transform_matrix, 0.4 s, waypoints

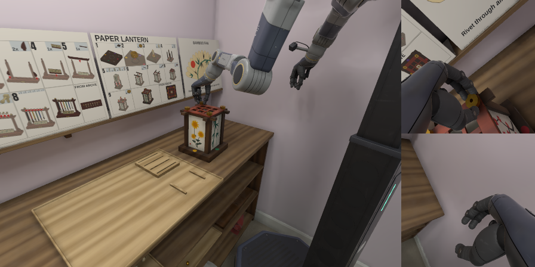R 303 -199 328, 0 0 -100, 83 -56 0, 34, tips 15 23 125, 24 71 126, 6 71 125, -10 40 67, -21 39 60. L 565 160 231, 0 0 -100, -96 -28 0, 16, tips 15 -30 124, 25 -62 126, 6 -61 124, -10 -40 61, -21 -40 55. Base. Camera -255 693 498, 76 -49 -41, -53 -85 3
right matrix: 0.559 0.829 0.001 0.303 0.829 -0.559 -0.002 -0.199 -0.001 0.002 -1.000 0.328; gripper: 0.034; thumb: 0.015 0.023 0.125; index: 0.024 0.071 0.126; middle: 0.006 0.071 0.125; ring: -0.010 0.040 0.067; little: -0.021 0.039 0.060
left matrix: 0.279 -0.960 0.001 0.565 -0.960 -0.279 0.000 0.160 0.000 -0.001 -1.000 0.231; gripper: 0.016; thumb: 0.015 -0.030 0.124; index: 0.025 -0.062 0.126; middle: 0.006 -0.061 0.124; ring: -0.010 -0.040 0.061; little: -0.021 -0.040 0.055
base: 0.000 0.000 0.000

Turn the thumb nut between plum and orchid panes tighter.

right matrix: 0.559 0.829 0.002 0.303 0.829 -0.559 -0.003 -0.198 -0.001 0.003 -1.000 0.328; ring: -0.010 0.041 0.066
left matrix: -0.284 -0.959 -0.001 0.564 -0.959 0.284 -0.001 0.160 0.002 0.000 -1.000 0.230; gripper: 0.001; thumb: 0.017 -0.057 0.113; index: 0.022 -0.045 0.119; middle: 0.006 -0.051 0.120; ring: -0.010 -0.041 0.058; little: -0.021 -0.041 0.053
